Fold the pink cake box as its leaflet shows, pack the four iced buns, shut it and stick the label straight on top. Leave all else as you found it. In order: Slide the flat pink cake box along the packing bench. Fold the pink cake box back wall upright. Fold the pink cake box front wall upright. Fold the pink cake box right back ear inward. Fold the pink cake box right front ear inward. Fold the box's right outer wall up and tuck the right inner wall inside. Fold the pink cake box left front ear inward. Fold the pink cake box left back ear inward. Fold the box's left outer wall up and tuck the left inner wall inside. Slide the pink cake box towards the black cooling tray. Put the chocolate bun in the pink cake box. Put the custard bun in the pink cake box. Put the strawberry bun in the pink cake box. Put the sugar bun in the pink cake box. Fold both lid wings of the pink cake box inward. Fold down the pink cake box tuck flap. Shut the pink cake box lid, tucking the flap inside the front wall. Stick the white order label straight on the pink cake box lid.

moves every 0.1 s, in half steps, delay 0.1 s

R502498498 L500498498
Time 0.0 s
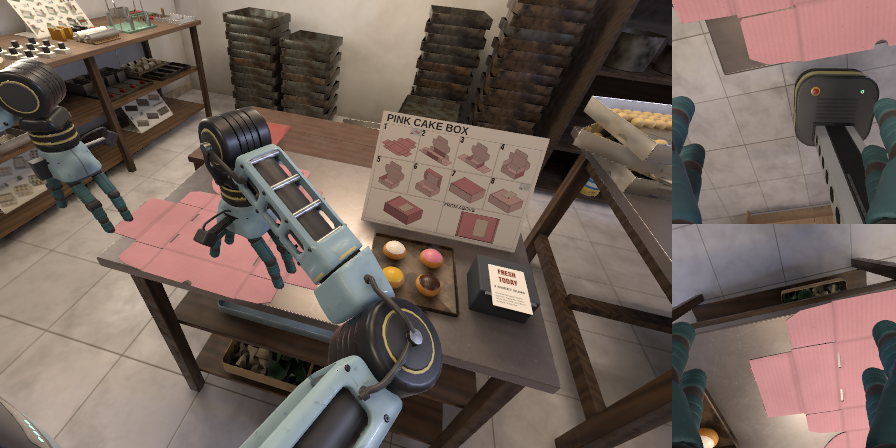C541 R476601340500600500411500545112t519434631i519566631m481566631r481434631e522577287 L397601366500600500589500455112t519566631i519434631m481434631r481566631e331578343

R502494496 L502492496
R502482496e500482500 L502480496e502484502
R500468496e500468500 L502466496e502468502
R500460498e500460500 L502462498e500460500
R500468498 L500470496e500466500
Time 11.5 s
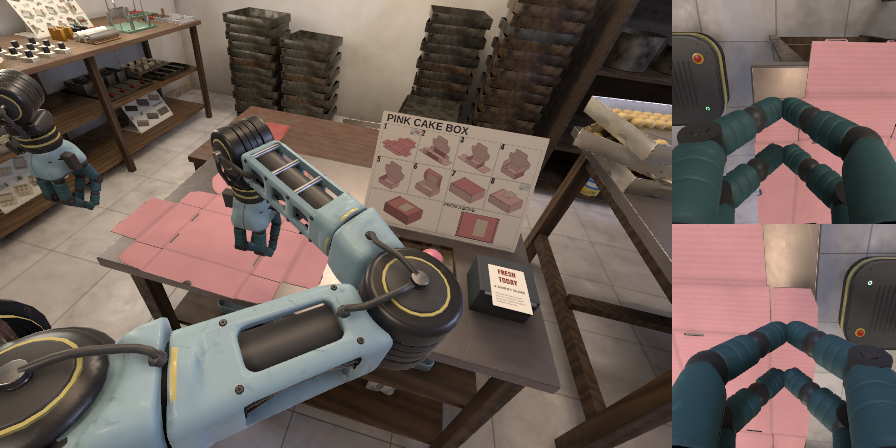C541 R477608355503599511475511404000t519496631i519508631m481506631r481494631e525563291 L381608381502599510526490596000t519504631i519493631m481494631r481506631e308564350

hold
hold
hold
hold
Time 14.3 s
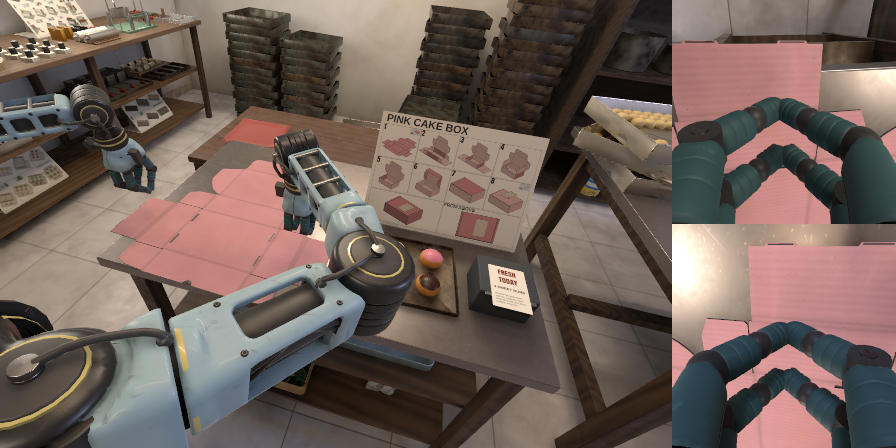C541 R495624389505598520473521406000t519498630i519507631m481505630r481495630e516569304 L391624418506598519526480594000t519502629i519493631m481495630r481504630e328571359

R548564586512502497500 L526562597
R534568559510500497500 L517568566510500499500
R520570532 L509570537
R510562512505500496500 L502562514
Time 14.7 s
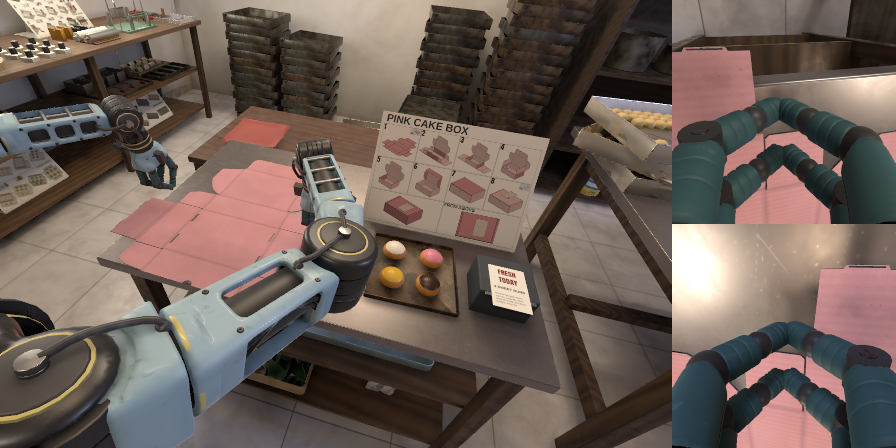C541 R503634403506597524473525407000t519498630i519507631m481505630r481495630e508573313 L396633434507597524527475593000t519502629i519493631m481495630r481504630e343574361

R502548499 L499550502
R499532496 L499532496504500499500
R499516496 L499516496
hold
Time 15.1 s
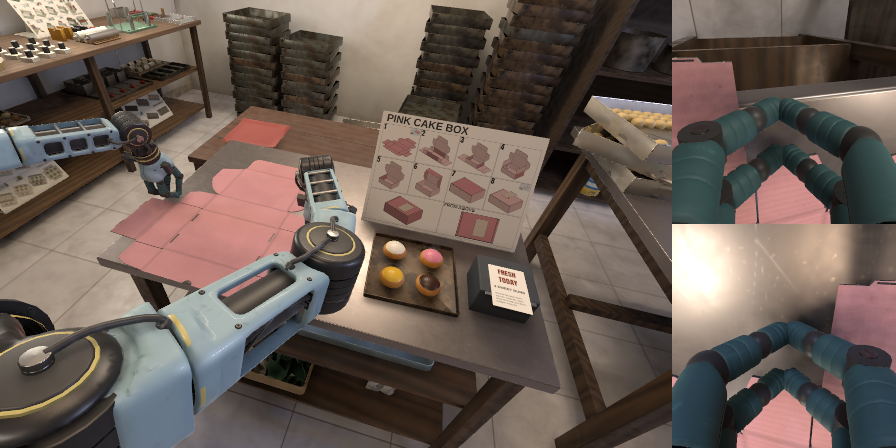C541 R504642405508596526474527407000t519498630i519507631m481505630r481495630e505576314 L396642436507596526526473593000t519502629i519493631m481495630r481504630e347577361

Ri500461468
hold
hold
R487502491 L497502488
R476500482 L491500478
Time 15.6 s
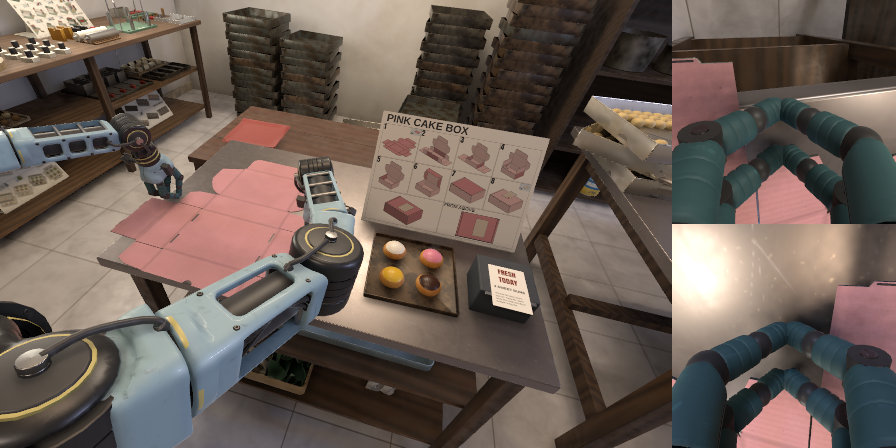C541 R504642405508596527474528408000t519497630i519506631m481505630r481495630e505577314 L396642436508596527526472592000t519503630i519494631m481495630r481504630e346577361

R465500464 L483500457
R458500450 L472500439
R457500439499498502500 L467500428
R461500436 L464500427498498501500
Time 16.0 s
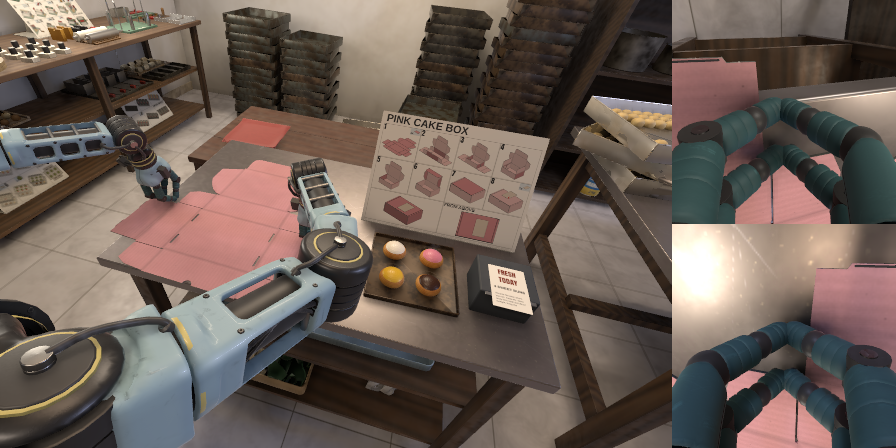C541 R500642401508596527474528408000t519498630i519507631m481504630r481495630e508577311 L395642432507596527526472592000t519503630i519494631m481495630r481504630e339578360

R465500437 L465500431
R469500442498498501500e528494467 L466500435
R469502444e523492472 L468500439498498499500
R470502446498498501500 L468500439
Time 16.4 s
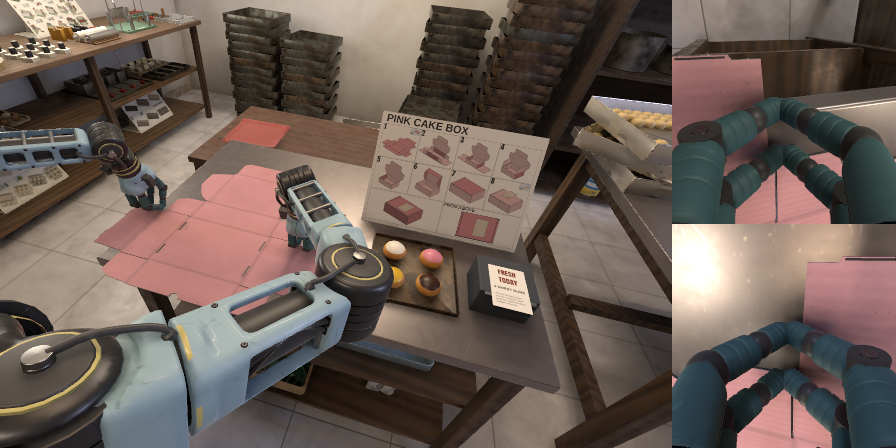C541 R495642393508596527474528408000t519498630i519507631m481504630r481495630e514577305 L390642421507596527526472592000t519502630i519494631m481495630r481504630e327578357

R470502446498498501500t500527481 L468500441
R470502446t500528481 L468500441498498501500
R472502446498498501500 L471500442
R475502449 L472500446
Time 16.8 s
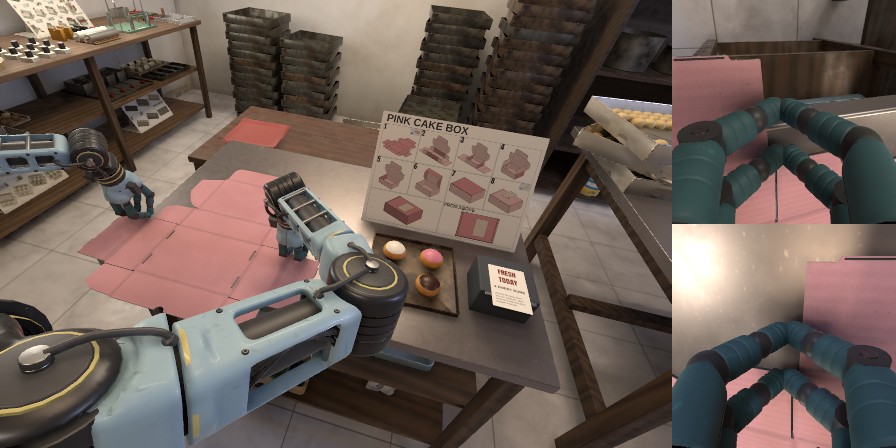C541 R490642385508596527476528407000t519498630i519507631m481504630r481495630e517575301 L385642412507596527525472593000t519502630i519494631m481495630r481504630e319578354

R480502460 L480500460
hold
L495500489
hold
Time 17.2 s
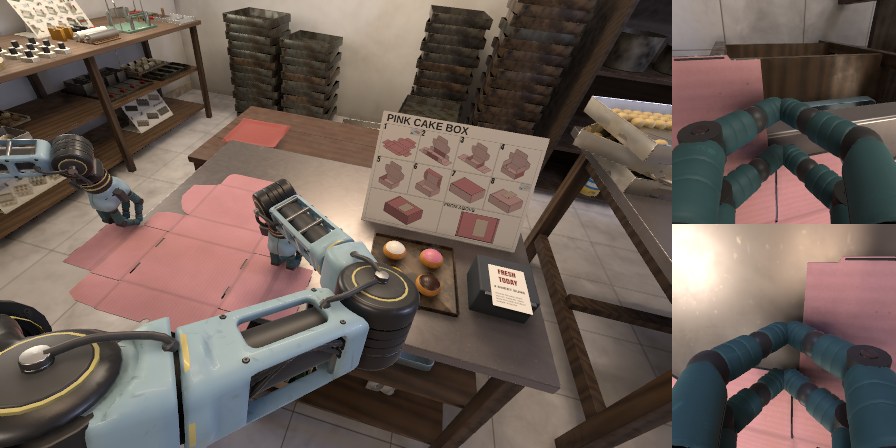C541 R487642379507596527476528407000t519498630i519507631m481504630r481495630e520575297 L381642406507596527524472593000t519502630i519494631m481495630r481504630e313577351

Rt500526481
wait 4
L498500499
hold
hold
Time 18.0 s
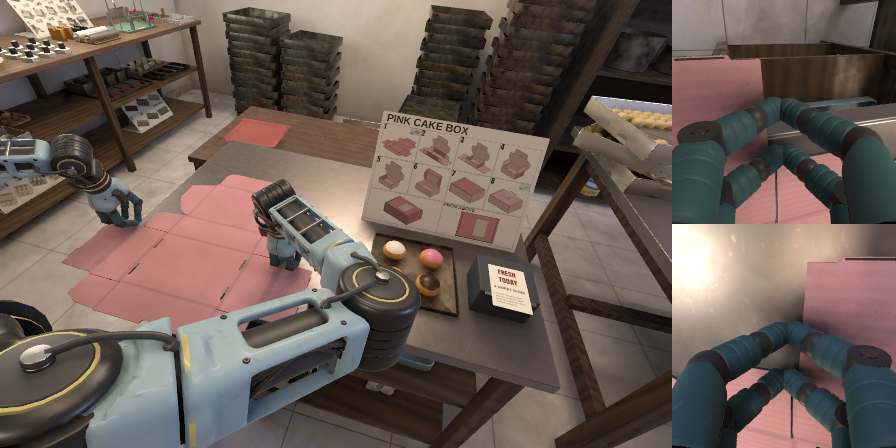C541 R487642378507596526476527407000t519498630i519507631m481504630r481495630e520575297 L381642405507596526524473593000t519502630i519494631m481495630r481504630e313577351

L499500498
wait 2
R488476495t500521485i500465473m500468474r500532474 L497482505493488492500t500479486i500535473m500532475r500468474
R472450489t500500496i500488491m500491492r500510492 L496466514487478483500t500503499i500509493m500507494r500493494
R453432480t500479501i500519500m500522501r500479501 L495450520481468476500t500527503i500474501m500473502r500528502e497482503
